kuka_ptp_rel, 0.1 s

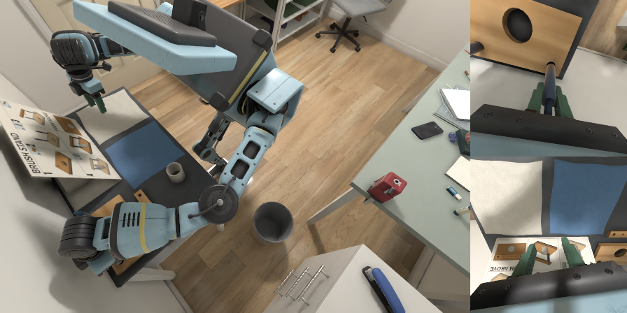R joints 100 55 -42 127 88 -115 54, 434 -271 943, 15 3 -99, -20 98 0, 50. L joints 117 21 -76 58 -109 86 -144, 713 185 857, 24 0 -97, 1 100 0, 21. Torso joints 318. Base. Camera 497 475 1567, -38 -32 -87, -69 72 3

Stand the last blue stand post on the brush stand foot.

L: PTP_REL {A1 -0.46, A2 0.00, A3 -0.17, A4 -0.09, A5 -0.17, A6 -0.53, A7 -0.01}
L: GRIP(0.0)
